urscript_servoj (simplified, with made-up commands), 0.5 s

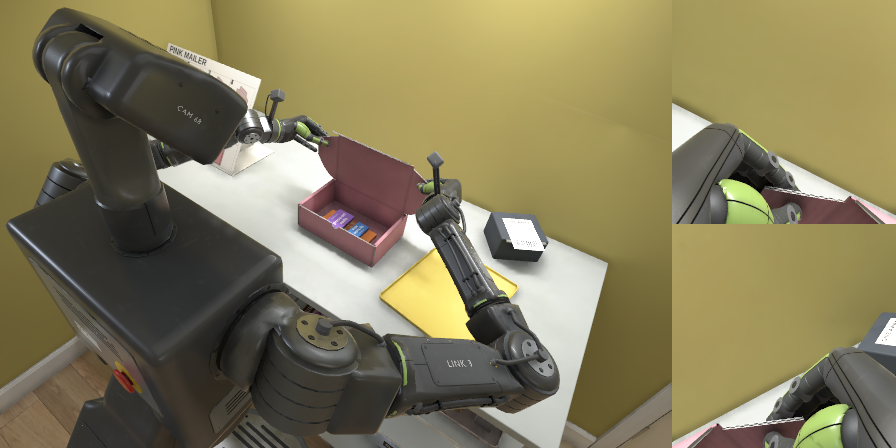R joints 62 40 -65 99 22 -46 124, 643 -92 1012, 46 75 -47, 85 -52 0, 1, tips 15 36 124, 20 51 124, 4 54 126, -12 60 121, -27 52 109. L joints 48 50 -45 97 41 -38 98, 644 208 1009, 46 -75 -47, -85 -52 0, 0, tips 15 -41 123, 21 -52 125, 4 -57 125, -13 -65 120, -28 -53 110. Torso joints 408. Base. Camera -123 -347 1565, 62 41 -67, 59 -80 7
right: servoj([1.0808, 0.7044, -1.1382, 1.7332, 0.3916, -0.7982, 2.1692])
right: rq_move(252)
right: set_thumb([0.015, 0.036, 0.124])
right: set_index([0.020, 0.051, 0.124])
right: set_middle([0.004, 0.054, 0.126])
right: set_ring([-0.012, 0.060, 0.121])
right: set_little([-0.027, 0.052, 0.109])
left: servoj([0.8411, 0.8661, -0.7830, 1.6933, 0.7093, -0.6663, 1.7142])
left: rq_move(255)
left: set_thumb([0.015, -0.041, 0.123])
left: set_index([0.021, -0.052, 0.125])
left: set_middle([0.004, -0.057, 0.125])
left: set_ring([-0.013, -0.065, 0.120])
left: set_little([-0.028, -0.053, 0.110])
set_torso([0.408])
set_base([0.000, 0.000, 0.0000])

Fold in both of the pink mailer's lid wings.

right: servoj([1.0078, 0.6446, -1.1107, 1.8486, 0.1834, -1.0540, 2.3345])
right: rq_move(255)
right: set_thumb([0.016, 0.048, 0.120])
right: set_index([0.021, 0.047, 0.123])
right: set_middle([0.004, 0.046, 0.123])
left: servoj([0.7235, 0.8146, -0.6985, 1.8508, 0.3998, -0.8665, 1.9718])
left: set_thumb([0.019, -0.064, 0.112])
left: set_index([0.020, -0.040, 0.119])
left: set_middle([0.005, -0.047, 0.121])
left: set_ring([-0.013, -0.063, 0.121])
left: set_little([-0.028, -0.052, 0.110])
